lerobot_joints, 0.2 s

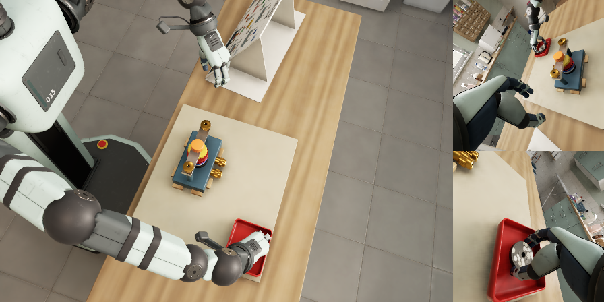R joints 101 16 23 46 -11 -41 -60, 671 -177 29, -2 1 -100, 59 80 0, 52, tips 13 7 104, 20 71 105, 6 71 105, -8 36 47. L joints 162 37 23 127 21 -10 -43, 453 167 200, 0 -1 -100, -83 56 -1, 45, tips 13 -11 104, 20 -68 106, 6 -68 105, -9 -34 55. Torso joints 699. Base. Camera 624 -368 936, -9 42 -90, 95 31 5
{"right_j1.pos": 101.0, "right_j2.pos": 16.5, "right_j3.pos": 23.0, "right_j4.pos": 46.5, "right_j5.pos": -11.5, "right_j6.pos": -40.6, "right_j7.pos": -59.5, "right_grip.pos": 65, "right_thumb_x.pos": 12.5, "right_thumb_y.pos": 6.5, "right_thumb_z.pos": 104.5, "right_index_x.pos": 20.1, "right_index_y.pos": 71.2, "right_index_z.pos": 105.3, "right_middle_x.pos": 5.5, "right_middle_y.pos": 71.3, "right_middle_z.pos": 105.2, "right_ring_x.pos": -8.3, "right_ring_y.pos": 35.7, "right_ring_z.pos": 47.2, "left_j1.pos": 161.9, "left_j2.pos": 36.8, "left_j3.pos": 22.8, "left_j4.pos": 126.7, "left_j5.pos": 21.2, "left_j6.pos": -9.8, "left_j7.pos": -43.3, "left_grip.pos": 55, "left_thumb_x.pos": 12.6, "left_thumb_y.pos": -10.6, "left_thumb_z.pos": 104.0, "left_index_x.pos": 20.0, "left_index_y.pos": -67.7, "left_index_z.pos": 105.5, "left_middle_x.pos": 5.6, "left_middle_y.pos": -67.9, "left_middle_z.pos": 105.1, "left_ring_x.pos": -8.6, "left_ring_y.pos": -33.8, "left_ring_z.pos": 55.3, "t1.pos": 699.4, "forward.pos": 0.0, "left.pos": 0.0, "turn_left.pos": 0.0}

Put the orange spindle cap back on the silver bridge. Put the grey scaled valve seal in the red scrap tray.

{"right_j1.pos": 104.5, "right_j2.pos": 16.9, "right_j3.pos": 22.3, "right_j4.pos": 49.0, "right_j5.pos": -11.1, "right_j6.pos": -41.2, "right_j7.pos": -58.8, "right_grip.pos": 75, "right_thumb_x.pos": 12.2, "right_thumb_y.pos": 2.8, "right_thumb_z.pos": 104.5, "right_index_x.pos": 20.0, "right_index_y.pos": 75.1, "right_index_z.pos": 105.3, "right_middle_x.pos": 5.5, "right_middle_y.pos": 76.2, "right_middle_z.pos": 105.2, "right_ring_x.pos": -8.3, "right_ring_y.pos": 34.7, "right_ring_z.pos": 51.2, "left_j1.pos": 161.9, "left_j2.pos": 36.9, "left_j3.pos": 22.8, "left_j4.pos": 126.8, "left_j5.pos": 21.2, "left_j6.pos": -9.7, "left_j7.pos": -43.3, "left_grip.pos": 56, "left_thumb_x.pos": 12.6, "left_thumb_y.pos": -10.5, "left_thumb_z.pos": 104.0, "left_index_x.pos": 20.1, "left_index_y.pos": -67.6, "left_index_z.pos": 105.5, "left_middle_x.pos": 5.6, "left_middle_y.pos": -67.4, "left_middle_z.pos": 104.5, "left_ring_x.pos": -8.6, "left_ring_y.pos": -33.8, "left_ring_z.pos": 55.4, "t1.pos": 699.5, "forward.pos": 0.0, "left.pos": 0.0, "turn_left.pos": 0.0}
